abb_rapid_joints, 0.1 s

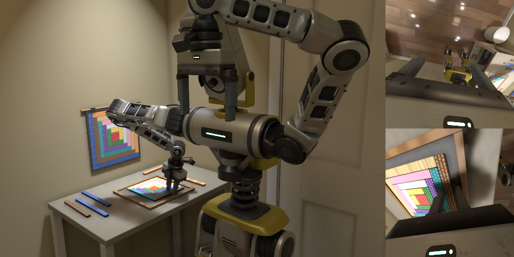R joints 114 76 113 137 -44 -66 -49, -80 -426 27, 0 -26 -97, -1 97 -26, 29. L joints 159 32 -124 86 -36 105 -136, 359 184 510, 0 0 -100, 0 -100 0, 110. Torso joints 472. Base. Camera 851 624 628, -70 -68 -22, -69 72 -3
T_ROB_R: MoveAbsJ [114.4,76.1,112.7,136.8,-44.2,-66.1,-48.7], vmax, fine, tool0;
T_ROB_R: g_MoveTo 28.7;
T_ROB_L: MoveAbsJ [159.5,31.5,-124.3,85.9,-35.9,105.3,-136.5], vmax, fine, tool0;
T_ROB_L: g_MoveTo 110.0;
Set_torso [471.9];
Set_base [0.0,0.0,0.0];

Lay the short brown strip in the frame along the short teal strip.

T_ROB_R: MoveAbsJ [114.4,76.0,112.7,136.8,-44.3,-66.1,-48.5], vmax, fine, tool0;
T_ROB_R: g_MoveTo 33.7;
